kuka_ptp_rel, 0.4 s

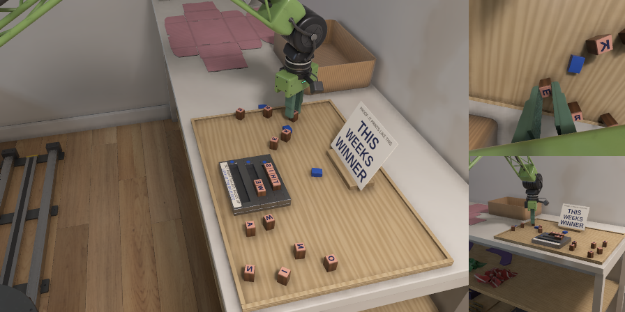R joints -12 56 72 0 52 69, 1029 203 22, 0 0 -100, -84 -55 0, 17. Torso joints 607. Camera 725 -653 651, 13 75 -65, 98 -17 -1

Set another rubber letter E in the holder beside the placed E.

PTP_REL {A1 0.04, A2 -0.63, A3 -0.05, A4 0.00, A5 0.67, A6 -0.04}
GRIP(11.0)
